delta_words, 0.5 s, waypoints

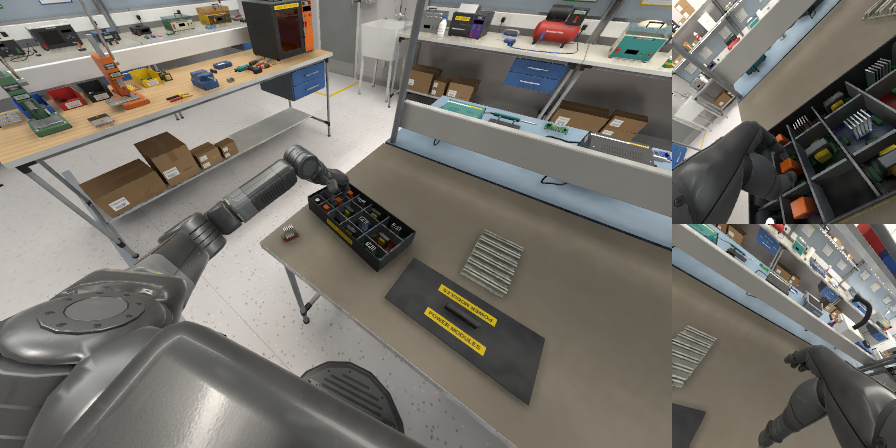R 540 250 105, 0 100 0, 79 0 62, 96, tips 15 -12 123, 21 106 124, 4 106 125, -13 107 122, -28 104 102. L 4 525 552, 3 100 3, -76 4 -65, 8, tips 15 -31 124, 16 -63 126, 7 -45 63, -11 -43 56, -22 -42 51. Base. Head 23 49. Camera 1423, -1 76 65, 100 1 0

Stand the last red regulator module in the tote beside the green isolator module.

R right 0 L up 8 open 5t500503500i499497500m500502509r500503506l501503505 B500500500
